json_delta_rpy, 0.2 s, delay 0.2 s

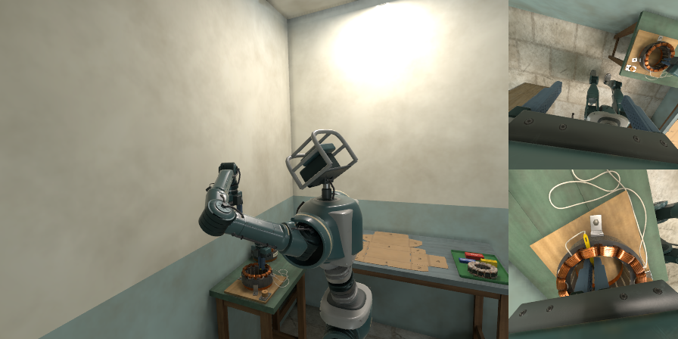R 452 -203 84, 1 0 -100, -97 23 -1, 6. L 351 201 466, 0 0 -100, 0 -100 0, 110. Base. Camera -259 1061 791, 50 -86 -11, -87 -49 -5

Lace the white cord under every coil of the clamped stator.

{"right": {"position": {"x": 0.9, "y": 9.4, "z": 1.9}, "rotation": {"roll": 0.0, "pitch": 0.0, "yaw": 0.5}, "grip": 0.00}}
